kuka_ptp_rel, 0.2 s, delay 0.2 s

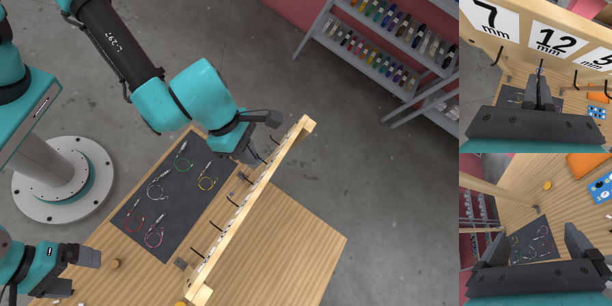R joints -3 19 119 56 -16 153, 595 -262 253, 77 4 -64, -40 -75 -53, 94. L joints -20 42 77 -46 26 -140, 840 75 397, 71 -16 -68, -16 -99 6, 3. Camera 764 -145 897, 6 39 -92, 93 32 20

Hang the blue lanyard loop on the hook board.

L: GRIP(18.3)
